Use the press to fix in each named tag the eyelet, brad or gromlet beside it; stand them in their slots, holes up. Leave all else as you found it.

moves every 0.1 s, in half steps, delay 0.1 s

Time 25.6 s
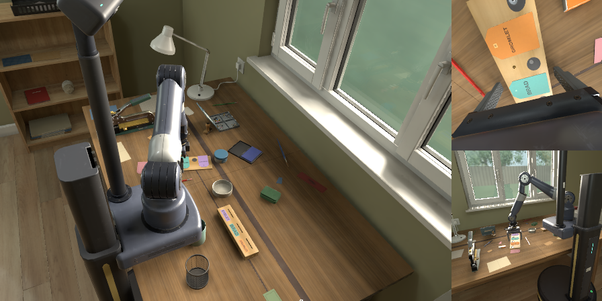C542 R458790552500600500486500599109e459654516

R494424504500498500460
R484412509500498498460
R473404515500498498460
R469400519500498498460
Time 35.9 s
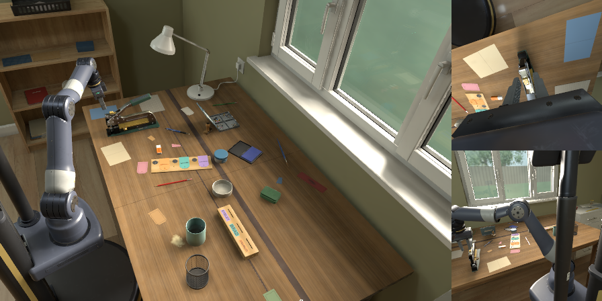C542 R364752609513599506455500589028e353695519

R541500518
R524498509
R512498505
hold
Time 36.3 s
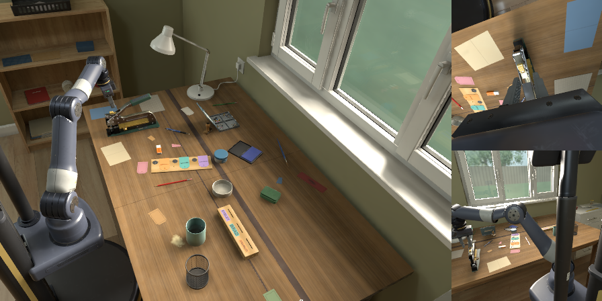C542 R369752611513599506455500589028e356698523

R502500498
hold
hold
R500498498
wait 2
R494506490500500502500
R489516484498502506500
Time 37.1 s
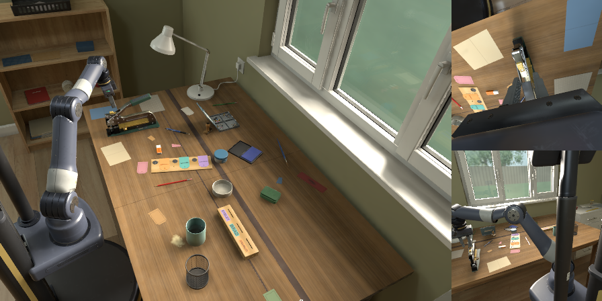C542 R369753611513599506455500589028e356697522

R487524481498502506500
R489530484498502506500
R493526488
R498518494
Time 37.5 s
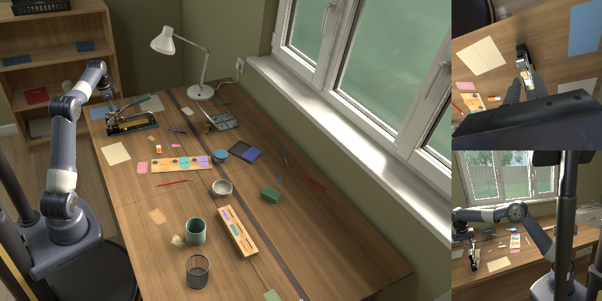C542 R366759608509599504456500590028e355696521

hold
hold
hold
R500500498500500500481
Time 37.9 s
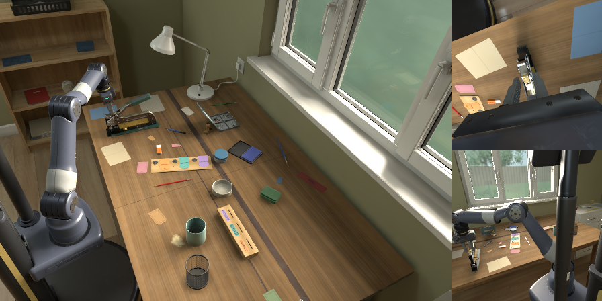C542 R366760607509600504456500590028e355696520

hold
hold
hold
R500498500500500500495
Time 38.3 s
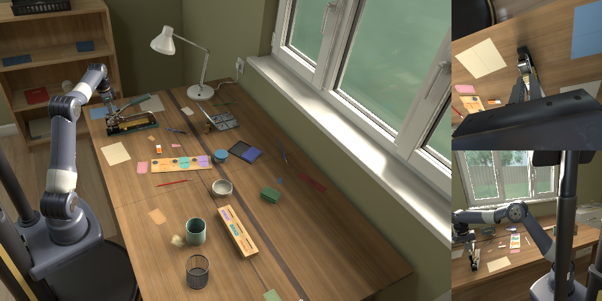C542 R366760607509600504456500590012e355696520

hold
hold
R500498498502500502504
hold
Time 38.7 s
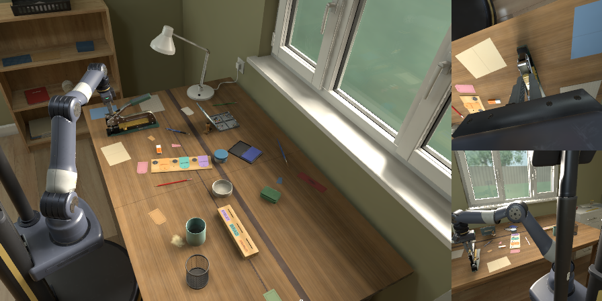C542 R366760607509600504456500590012e355696520

hold
R500498500500500500500
hold
hold
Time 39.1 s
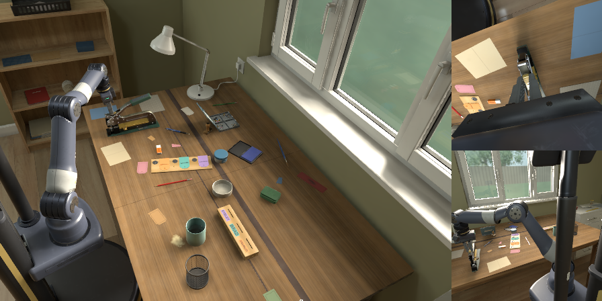C542 R366760607509600504456500590012e355696521

hold
R494500496
R488502493
R484502491
R482502491
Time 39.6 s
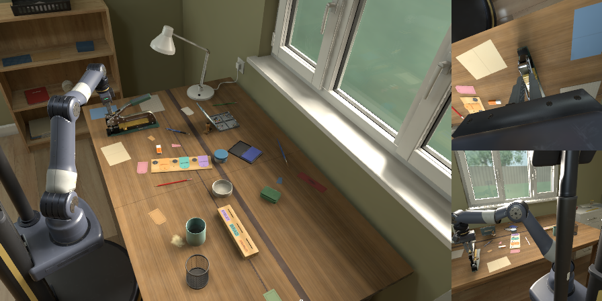C542 R364761606509600504456500590012e355695520

R484500491
R484500491
R484500491
hold
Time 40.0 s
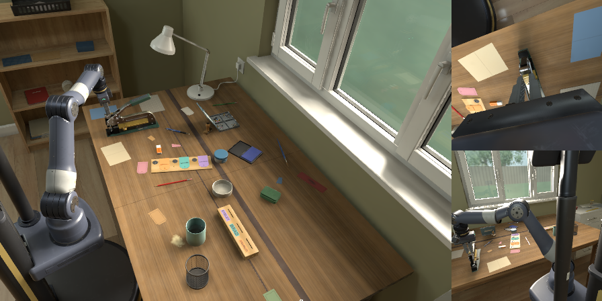C542 R362761605509599504457500590012e353694518

hold
R498502498
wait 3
R498502498500500502514
hold
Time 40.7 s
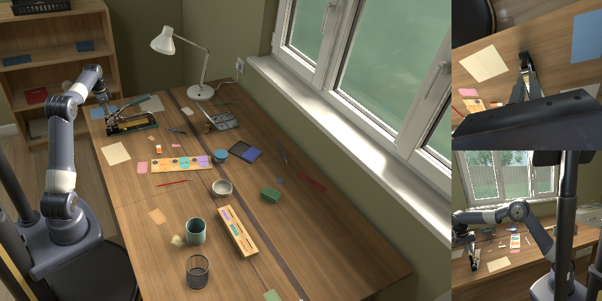C542 R361761605509600504457500590017e353694518

hold
hold
R504492498
R510482502502500498500
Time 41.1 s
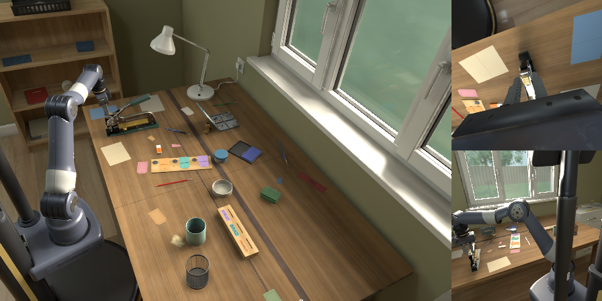C542 R362760605509600504457500590026e354694518

R518472507502500494500
R522466507502500494500
R520468507502500496500
R514476505502500496500
